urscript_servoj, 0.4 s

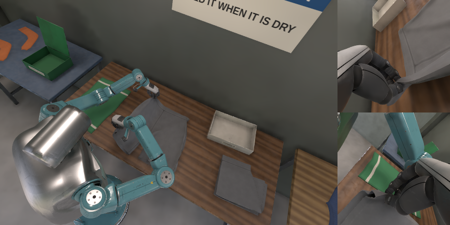R joints 82 18 -66 113 95 -66 -16, 330 83 231, -6 20 -98, -28 94 21, 0, tips 16 45 122, 22 58 125, 5 53 123. L joints 68 19 -24 57 50 -77 -37, 679 232 124, 7 7 -99, -70 71 0, 0, tips 16 -43 122, 21 -57 125, 5 -56 124. Torso joints 287. Base. Camera 167 -469 1166, 41 41 -81, 79 -60 10
servoj([1.4259, 0.3077, -1.1452, 1.9725, 1.6621, -1.1561, -0.2815]) # right
rq_move(255) # right
set_thumb([0.016, 0.045, 0.122]) # right
set_index([0.022, 0.058, 0.125]) # right
set_middle([0.005, 0.053, 0.123]) # right
servoj([1.1903, 0.3362, -0.4193, 0.9993, 0.8699, -1.3524, -0.6476]) # left
rq_move(255) # left
set_thumb([0.016, -0.043, 0.122]) # left
set_index([0.021, -0.057, 0.125]) # left
set_middle([0.005, -0.056, 0.124]) # left
set_torso([0.287])
set_base([0.000, 0.000, 0.0000])

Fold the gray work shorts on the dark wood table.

servoj([1.4270, 0.3261, -1.1294, 1.9736, 1.6855, -1.1682, -0.2991]) # right
set_thumb([0.020, 0.075, 0.104]) # right
set_index([0.019, 0.033, 0.113]) # right
set_middle([0.005, 0.046, 0.119]) # right
servoj([1.1979, 0.3308, -0.4218, 0.9968, 0.8656, -1.3549, -0.6410]) # left
set_thumb([0.020, -0.072, 0.105]) # left
set_index([0.019, -0.033, 0.113]) # left
set_middle([0.005, -0.046, 0.119]) # left
set_base([0.000, 0.000, 0.0001])
